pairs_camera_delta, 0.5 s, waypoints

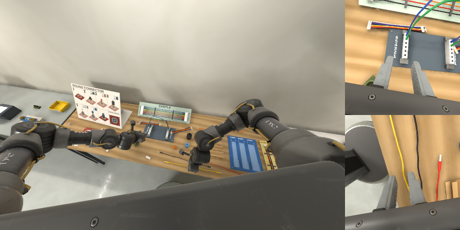R 108 312 724, -14 57 81, 20 -79 58, 20. L -205 123 797, 17 -4 98, 96 23 -16, 33. Base. Camera 830, 0 -59 -80

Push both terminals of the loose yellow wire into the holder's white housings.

R: position x=+0 y=+30 z=+39 rotation rx=+0.5 ry=+0.9 rz=+1.2 grip=-5 | L: position x=+0 y=+0 z=+0 rotation rx=+0.1 ry=+0.0 rz=+0.0 | base forward=+0 left=+0 turn_left=+0.0
